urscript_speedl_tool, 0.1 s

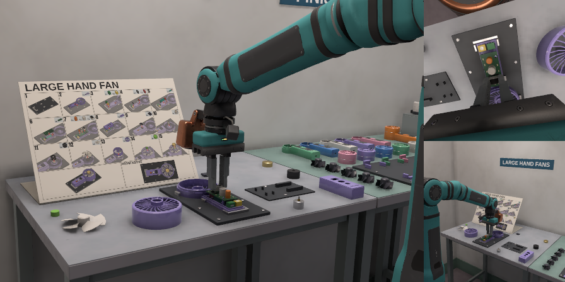R 21 319 1084, 0 100 -1, -85 0 -53, 19. Camera 373, 0 20 98, 100 -2 0

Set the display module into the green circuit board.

speedl(in_tool([-0.001, -0.001, 0.021, 0.00, 0.00, 0.00]), a=5)
rq_move(233)
